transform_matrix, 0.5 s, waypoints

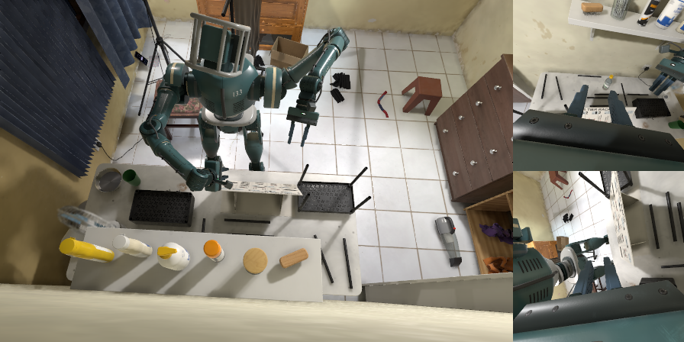R 460 33 504, -47 35 -81, 86 -1 -51, 20. L 378 300 640, 80 -16 -58, -20 -98 0, 37. Base. Camera 900 159 1582, -39 0 -92, -4 100 2
right matrix: 0.183 0.861 -0.474 0.460 0.938 -0.009 0.346 0.033 0.294 -0.508 -0.809 0.504; gripper: 0.020
left matrix: 0.567 -0.200 0.799 0.378 -0.114 -0.980 -0.165 0.300 0.816 0.003 -0.579 0.640; gripper: 0.037
base: 0.000 0.000 0.000

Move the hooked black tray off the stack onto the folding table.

right matrix: 0.182 0.863 -0.472 0.460 0.936 -0.005 0.352 0.033 0.301 -0.506 -0.808 0.504
left matrix: 0.568 -0.200 0.799 0.378 -0.113 -0.980 -0.165 0.301 0.816 0.003 -0.579 0.640
base: -0.005 -0.086 0.003
